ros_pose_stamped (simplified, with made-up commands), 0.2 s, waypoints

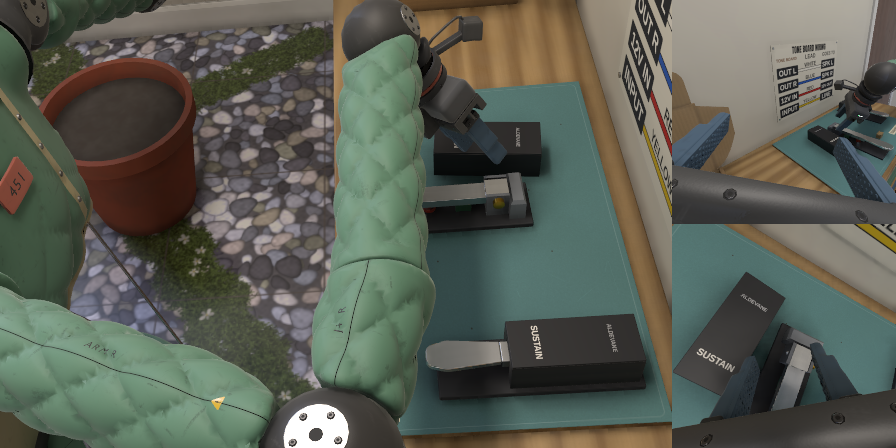R 731 5 894, 54 -4 -84, 53 -76 38, 55. L 577 399 1089, 76 -65 -7, -64 -71 -29, 110. Base. Camera 624 -790 1691, -7 65 -76, 100 -1 -10
right_pose: {position: {x: 0.7309, y: 0.0054, z: 0.8941}, orientation: {x: 0.902, y: 0.326, z: 0.258, w: 0.115}}
right_gripper: {position: 0.0548}
left_pose: {position: {x: 0.5767, y: 0.3990, z: 1.0892}, orientation: {x: 0.641, y: -0.353, z: 0.667, w: 0.139}}
left_gripper: {position: 0.1100}
base: {forward: 0.0000, left: 0.0000, turn_left: 0.000}

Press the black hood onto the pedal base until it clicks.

right_pose: {position: {x: 0.7305, y: 0.0187, z: 0.8946}, orientation: {x: 0.928, y: 0.247, z: 0.264, w: 0.095}}
right_gripper: {position: 0.0598}
left_pose: {position: {x: 0.5770, y: 0.3993, z: 1.0889}, orientation: {x: 0.641, y: -0.353, z: 0.667, w: 0.139}}
base: {forward: -0.0006, left: 0.0000, turn_left: 0.000}
